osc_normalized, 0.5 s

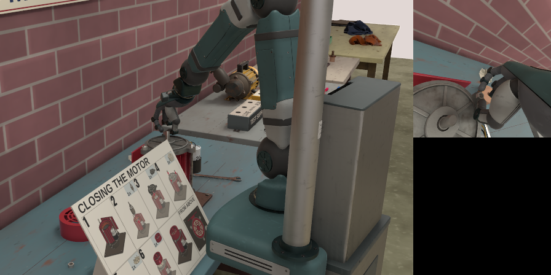R 497 -145 187, 1 3 -100, 92 -39 0, 6, tips 13 32 106, 24 61 108, 6 44 69. Base. Camera -416 1032 720, 52 -79 -34, -83 -56 2

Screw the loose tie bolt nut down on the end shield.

[0.000, 0.000, 0.000, 0.000, 0.000, 0.000, 1.00, 0.032, 0.050, -0.005, -0.020, -0.054, -0.013, 0.000, 0.000, 0.000, 0.000, 0.000, 0.000]
